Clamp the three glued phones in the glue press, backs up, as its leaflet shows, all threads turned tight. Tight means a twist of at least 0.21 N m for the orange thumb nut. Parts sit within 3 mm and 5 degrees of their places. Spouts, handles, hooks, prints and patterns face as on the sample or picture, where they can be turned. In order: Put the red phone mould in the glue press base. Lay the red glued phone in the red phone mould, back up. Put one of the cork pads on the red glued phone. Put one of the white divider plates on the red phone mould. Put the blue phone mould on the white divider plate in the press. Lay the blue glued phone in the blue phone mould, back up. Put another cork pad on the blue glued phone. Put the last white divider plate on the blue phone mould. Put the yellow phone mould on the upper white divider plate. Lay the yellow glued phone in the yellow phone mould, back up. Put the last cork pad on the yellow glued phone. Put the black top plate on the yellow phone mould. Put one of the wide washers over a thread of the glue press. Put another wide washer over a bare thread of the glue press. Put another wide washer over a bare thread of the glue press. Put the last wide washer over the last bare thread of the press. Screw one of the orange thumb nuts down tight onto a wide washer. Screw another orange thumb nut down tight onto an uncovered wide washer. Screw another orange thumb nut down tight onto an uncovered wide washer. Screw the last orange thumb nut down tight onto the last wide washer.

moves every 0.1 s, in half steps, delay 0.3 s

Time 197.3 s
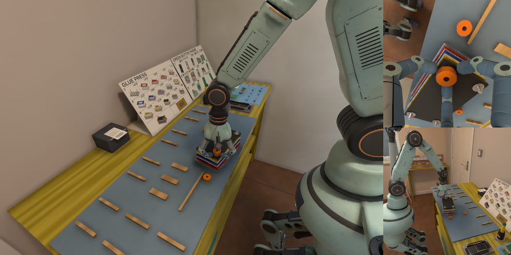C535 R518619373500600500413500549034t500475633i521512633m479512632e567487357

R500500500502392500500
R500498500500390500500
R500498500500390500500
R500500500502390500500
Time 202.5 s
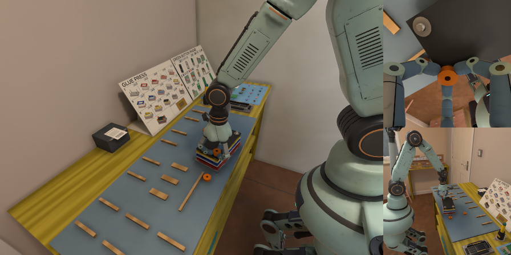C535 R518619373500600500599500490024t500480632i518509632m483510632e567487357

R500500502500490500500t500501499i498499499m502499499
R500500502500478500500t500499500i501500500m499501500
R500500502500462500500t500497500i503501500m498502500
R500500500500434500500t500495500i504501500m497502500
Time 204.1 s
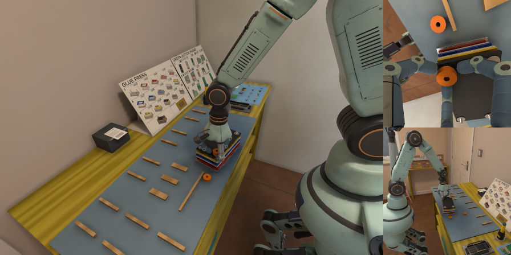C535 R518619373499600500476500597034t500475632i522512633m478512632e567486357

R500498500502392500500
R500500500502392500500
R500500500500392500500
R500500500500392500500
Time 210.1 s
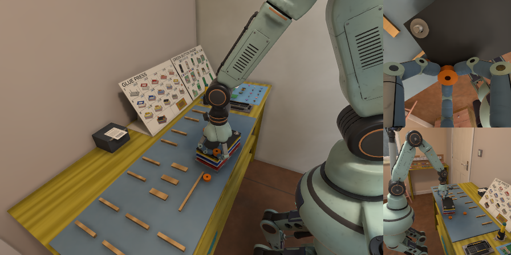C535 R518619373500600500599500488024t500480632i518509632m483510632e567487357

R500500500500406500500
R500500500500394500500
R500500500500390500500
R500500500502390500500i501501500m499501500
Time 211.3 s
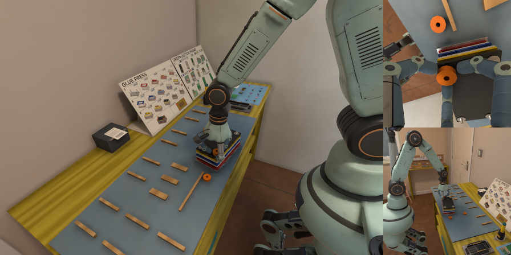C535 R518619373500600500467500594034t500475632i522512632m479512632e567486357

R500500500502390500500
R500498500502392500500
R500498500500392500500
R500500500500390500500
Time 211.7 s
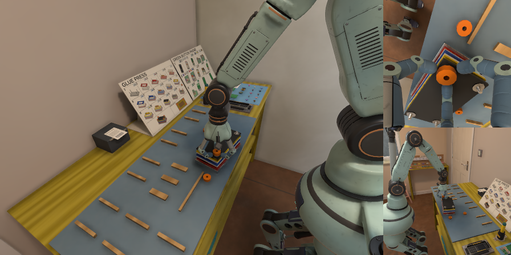C535 R518619373500600500413500549034t500474633i522512632m478512632e567487357

R500500502500390500500
R500500500502390500500
R500500500502392500500
R500500500502392499500
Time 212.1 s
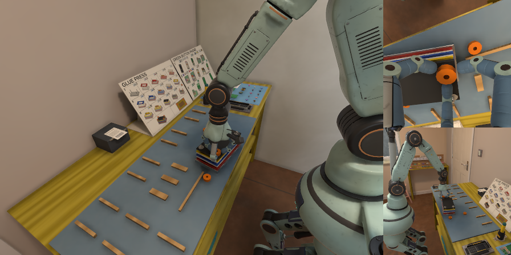C535 R518618373500600500408500460034t500474633i522512632m478512632e567486357

R500500500500392498500
R500500500500392500500
R500500500500390500500
R500500500502390500500
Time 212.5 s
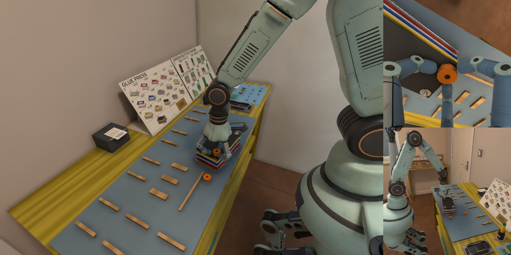C535 R518618374500600500457500410034t500474633i522512632m478512632e567486357

R500500500502392500500
R500500500500390500500
R500500500500398500500
R500500500500438500500
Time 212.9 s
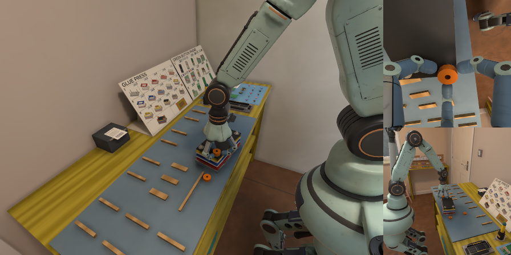C535 R518618374500600500537500407034t500474633i522512632m478512632e567487357

R500498500500478500500
hold
R500500500
Rt500505500i496498500m504498500
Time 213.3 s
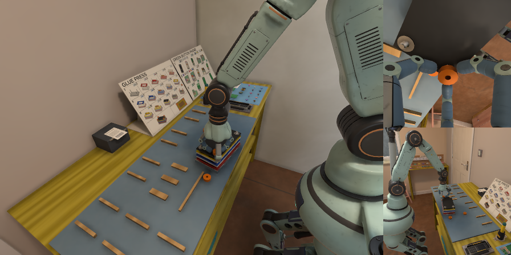C535 R518618373500600500587500451034t500474633i522512632m478512632e567487357

R500500500500504500500
R500500500500508500500t500505500i496498500m504498500
R500500500500520500500t500504500i500501500m504498500
R500500500500536500500t500503500m499500500
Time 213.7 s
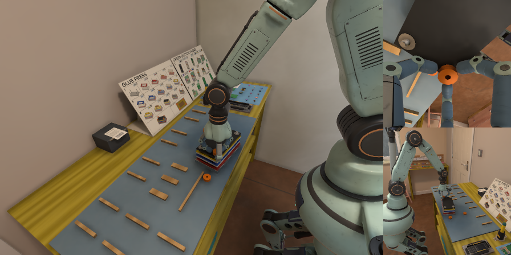C535 R518618373500600500587500451029t500478633i520511633m481511632e567486357

R500500500500562500500t500502498i494497497m505497497
R500502500500586500500t500508494i485492491m513491491
R502502500500598500500t500511492i482489488m517489488
R500500500500600500500t500512491i481489486m518489486
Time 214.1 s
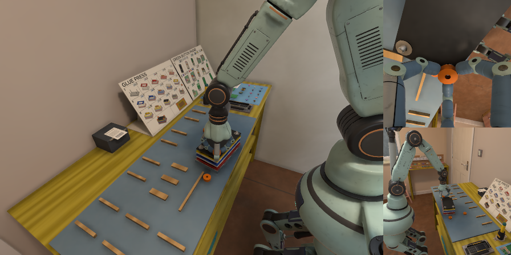C535 R518618373500600500576500435027t500480633i520512633m482512633e567486357

R500498500498600500500t500514490i480489484m520489484
R502498500498600501500t500516489i477488482m521489483
R502498500500600500500t500517488i475487479m523488480
R500498500500600500500
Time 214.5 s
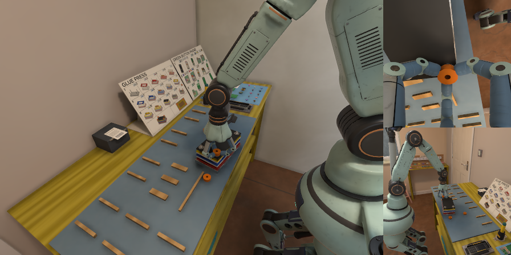C535 R518619373500600500513500401022t500481631i518509632m484509631e567487357

R500498500500600500500
R500498498500600500500
R500498498498600500500
R500498498498598501500
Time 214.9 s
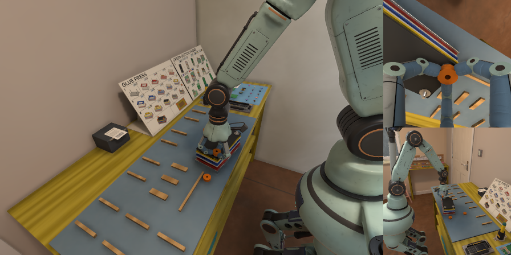C535 R518619374500600500442500419021t500482631i517510631m484508631e567487357

R500498498500590500500
R499498498500576500500
R499498498500564500500
R499498498500556500500
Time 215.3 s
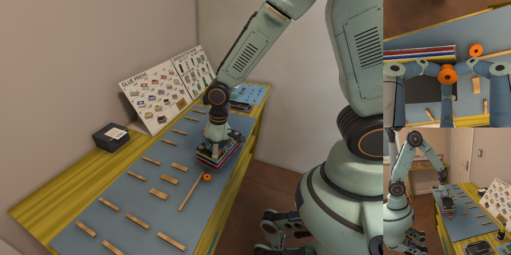C535 R518619374500600500401500487021t500482631i517509631m484508631e567487357

R499498498500550500500
R497498497500546502500
R497498497500546502500
R497498497500546500500
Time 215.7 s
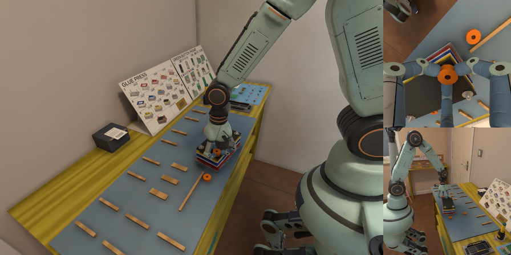C535 R518619374501600500403501526021t500482631i517509631m484509631e567487357

R497498497500546500500
R497498497500546500500
R496498499500548500500
R496498499500546500500
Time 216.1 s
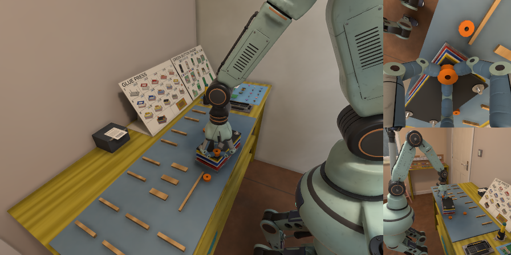C535 R518619374500600499418500557021t500482631i518509631m485509631e567487357

R495498497500534500500m521486481
R494498499502522500500
R494498499502516500500
R494498499500516500500
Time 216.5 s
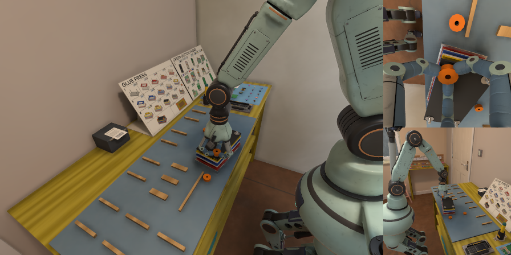C535 R519619374500600499443501582021t500482631i519508631m486510631e567487357

R494498499500516500500
R494498499500516500500i473490479m519485482
R494498499500516500500
R494498499500516500500
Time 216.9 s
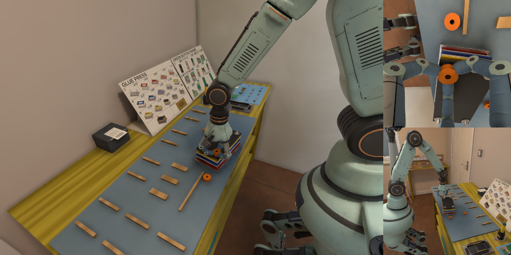C535 R519619374500600500453500588021t500482631i519507631m486510631e567487357

R494498499502516500500
R494498499502516500500
R494498499500516500500
R494498499500518500500
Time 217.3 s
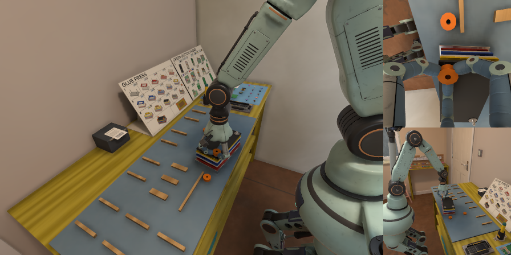C535 R519619374500600500463500593021t500482631i519508631m486510631e567487357

R494498499500518500500
R494498501500516500500t500517488i473490479m519484482
R498500500500496500500
hold
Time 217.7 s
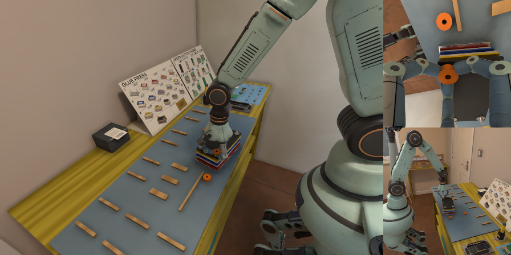C535 R519619374500600500473500596021t500482631i519508631m486510631e567487357

hold
hold
hold
R498500500500526500500i473491479m519484482
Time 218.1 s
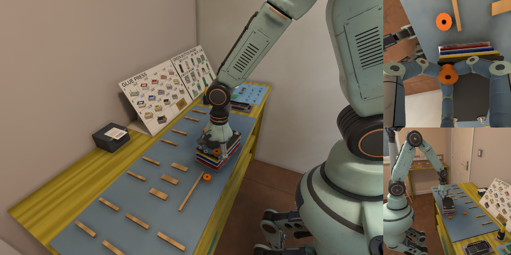C535 R519619374500600500473501596021t500482631i519508631m486509631e567486357

R498500500500548500500
R498500500500538500500
hold
hold
Ri471492478m517483482
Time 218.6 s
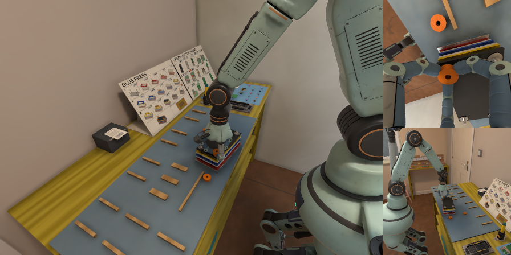C535 R519619373500600500495500600021t500482631i519508631m486510631e567486357

Rt500513492i478491485m514486488
R498500500500498500500t500505497i491497496m505495496
R498500500500494500500t500499500i500500501m500501500
R498500500500492500500t500497500i501502500m498501500
R498500500500492498500t500495500i503502500m496502500
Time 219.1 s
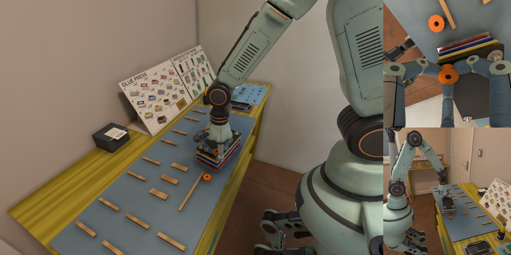C535 R519619373500600500494500600022t500481631i520507632m486510631e567486357

Rt500490501i506506499m490504500
R500502500500498500500t500490501i507507500m488504501
R500500500t500495501i503505501m492503501
Ri500502501m497501501
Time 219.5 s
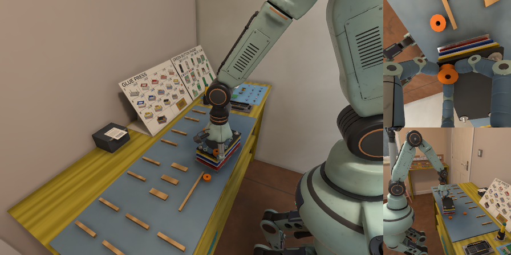C535 R519619373501600500490500599029t500477632i522509632m483512631e567486357

R500496500
R500478500
R497458497500496500500
R489458485500470500500
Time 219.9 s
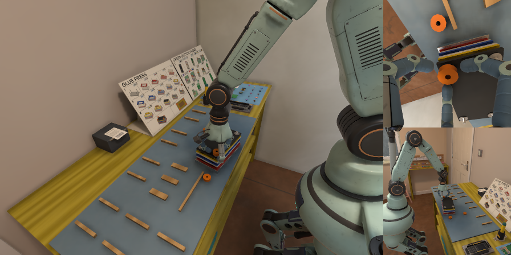C535 R519619373500600500489500599044t500470633i526515633m474515632e567486357

R479468475500442500500
R476486472500426500500
R476498472500416500500
R479506475500412500500
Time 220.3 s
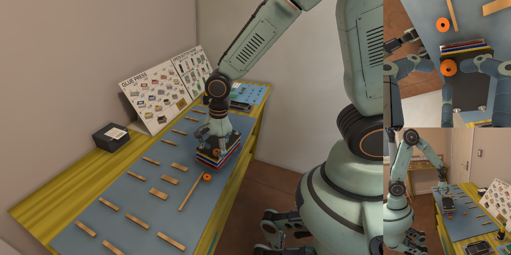C535 R517611371500600500474500597044t500470633i526515633m474515632e572484355

R481510475500412500500
R483516477502412500500
R484522480501412502500
R486530482500414502500
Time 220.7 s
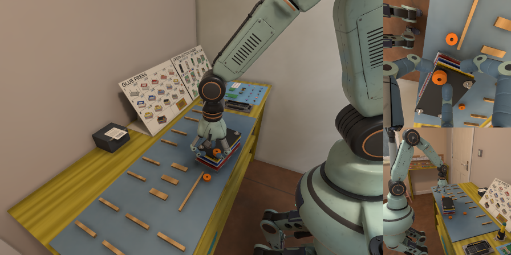C535 R512611366500600500422500562044t500470633i526515633m474515632e570485353

R489540485500424500500
R492552490500454500500
R495558495
R498550500
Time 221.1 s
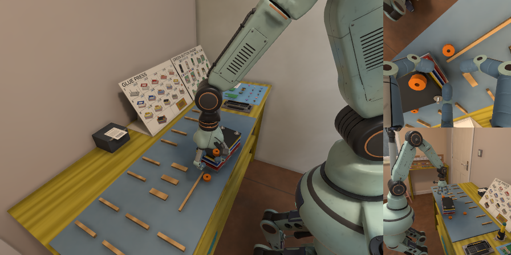C535 R508618361500600500400500496044t500470633i526515633m474515632e563488353

R500538500
R500520500
hold
R500500500
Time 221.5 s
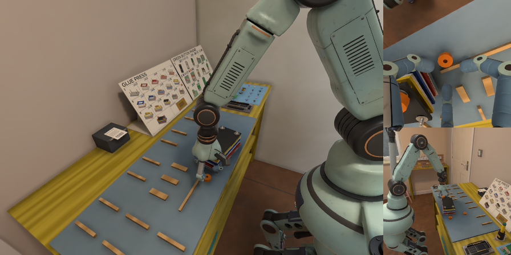C535 R508628360500600500401500489044t500470633i526515633m474515632e556492354

hold
R500502500
R501512502500508500500
R503524503500520500500
R501532502500526500500
R501532502500528500500
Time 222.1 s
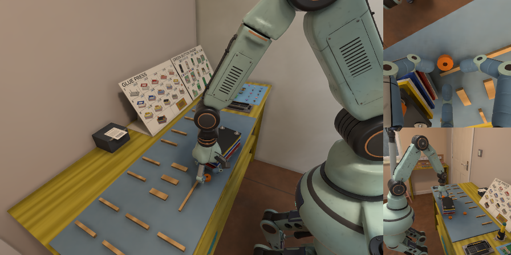C535 R508629360500600500401500489044t500470633i526515633m474515632e554494354

R500528500500524500500
R500522500500518500500
R500512500
hold
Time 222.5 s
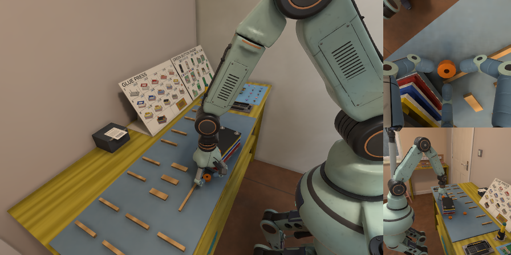C535 R508635361500600500400500507044t500470633i526515633m474515632e550497356

Rm499500502
hold
Rt500507500i495497500m503497502
Rt500513500i489494500m508494502
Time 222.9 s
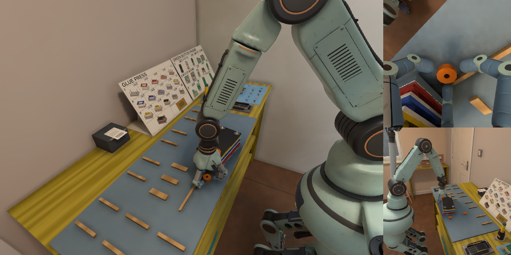C535 R508638361499600500401499515043t500470633i526515633m475515631e548498356

Rt500512500m509494502
Ri495498500m508495502
Rt500496499i499499499m500500501
Rt500498497i495497496m503499498
Rt500502496i491495494m505497496
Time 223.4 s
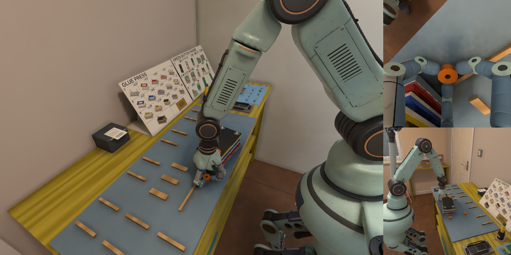C535 R508638361499600501401499515026t500481633i518511633m481511632e548498356

Rt500505497i490495494m508495496
Rm508496496
hold
hold
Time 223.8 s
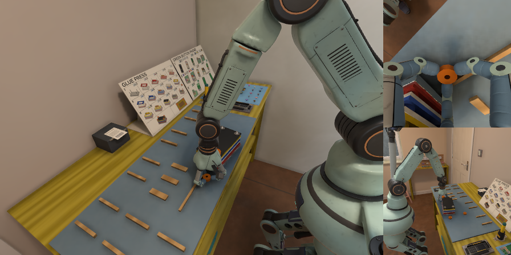C535 R508638361500600500401499515025t500479631i517509632m482510631e548499356

R500482500
R500458500
R500432500
R502412500
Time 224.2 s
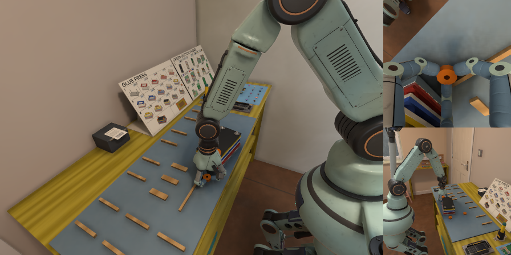C535 R508638361500600500401500515024t500479631i517509632m482509631e548499356

R509406512500492500500
R520408527500478500500
R536430547500448498500
R547454562500420498500
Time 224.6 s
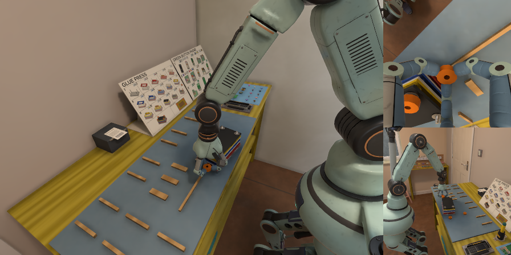C535 R509622361499600500401499514024t500479631i517509632m482509631e558491354

R550474565502408499500
R547488562502406500500
R544498558502404499500
R543502555502402499500
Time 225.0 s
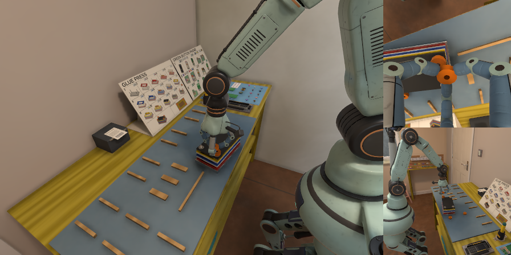C535 R518608374499600500408499462024t500479631i517509632m482509631e575483354

R541502555502404499500
R542502557502406499500
R544504558502406499500
R546504560502408500500
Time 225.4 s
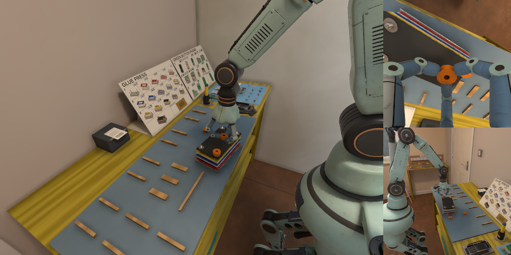C535 R527608384499600499448499414024t500479631i517509632m482509631e578482355

R544506558502420500500i492496496m508498497
R541508553502434499500
R532510540502456499500
R524512530502474499500
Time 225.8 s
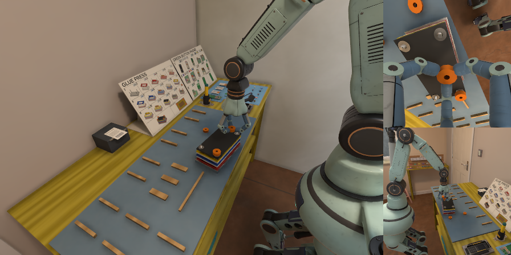C535 R536608397499600499515499401024t500479631i517509632m482509631e580482358

R513508515
R503502505
hold
R500500500500498500500
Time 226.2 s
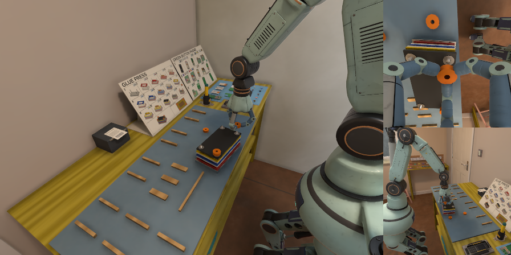C535 R543611405500600500542500409024t500479631i517509632m483510631e580483362

hold
hold
hold
R499504498
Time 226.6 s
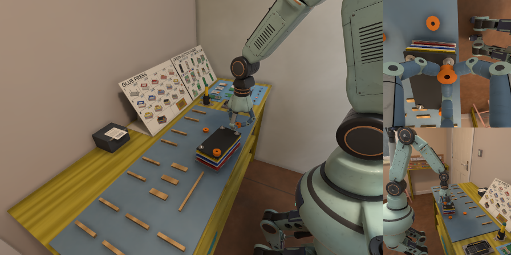C535 R543611405500600500543500410024t500479631i517509632m483510631e580483362

R499510498
R500512498
R501510496
R501510496
R501512496
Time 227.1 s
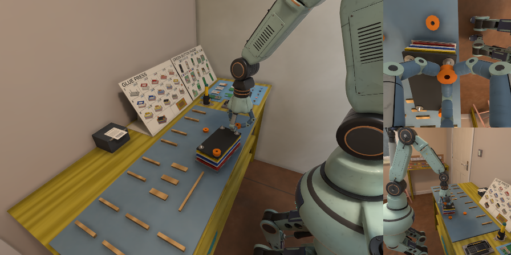C535 R543612405500600500543500410024t500479631i517509632m483510631e579483363

R500512498
R500510498
R500508500
R500506500
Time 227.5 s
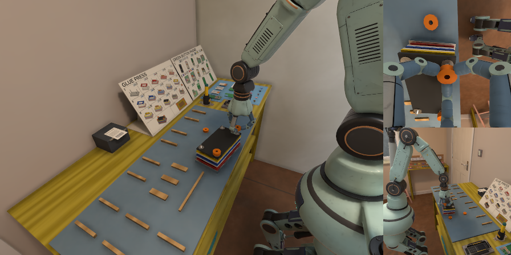C535 R543615404500600500543500410024t500479631i517509632m483510631e578484363

R500504500
R500504500
R500504500
R500504500
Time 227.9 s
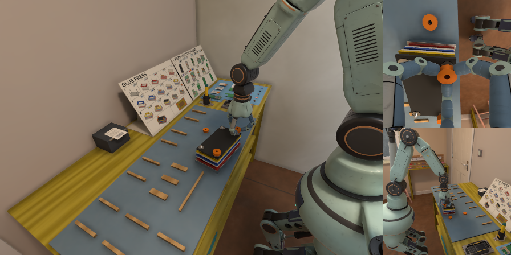C535 R543616404500600500543500410024t500479631i517509632m483510631e577484365

R500506500
hold
R500502500i491498495m507497496
hold
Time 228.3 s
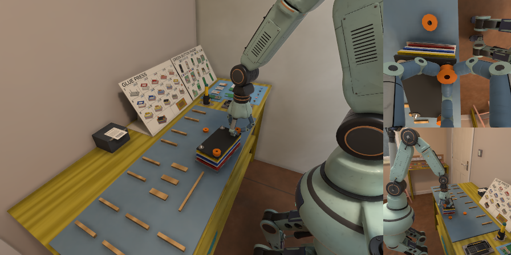C535 R543617404500600500543500410024t500479631i517508632m483510631e576485365

hold
R500502498500516500500
R500502498500536500500
R500502500500568500500
R500502500500594500500
R500502498500606500500
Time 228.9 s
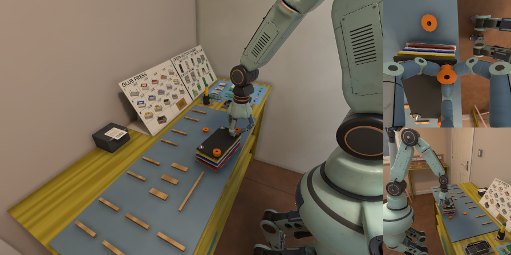C535 R543617404500600500539500408024t500479631i517509632m483510631e576485365

R500502498500610500500
R500502500500608502500
R500502500500608502500
R500502498498608500500
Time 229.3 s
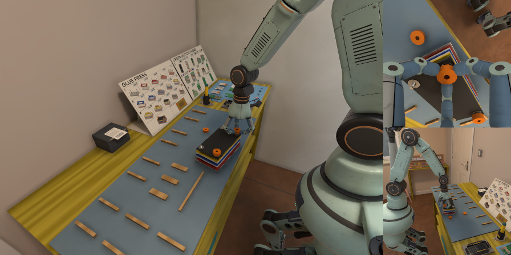C535 R543618404500600500467500405024t500479631i517509632m483510631e576485365

R500502498498608500500
R500502498500610500500
R500502498500608500500
R500502498498608501500
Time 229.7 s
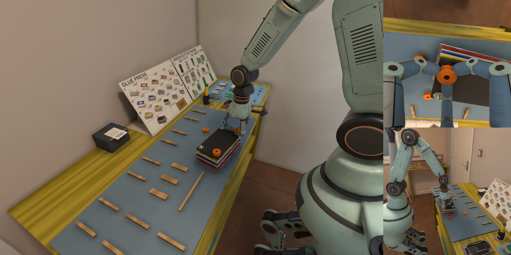C535 R543618404500600500409500459024t500479631i517509632m482510631e576485365

R500502500498610501500
R500502498500610500500
R500502498500608500500
R500502498498608500500
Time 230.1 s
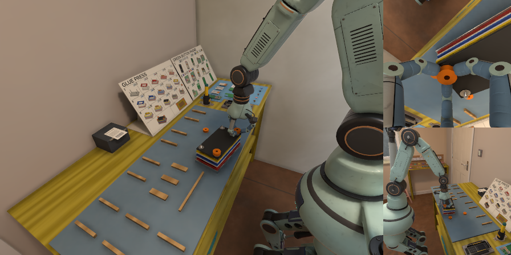C535 R543618404500600500404500528024t500480631i517509632m482510631e576485365

R500502500498610500500
R500502500500608500500i492497496m508496496
R500502498500608502500
R500502498500610502500
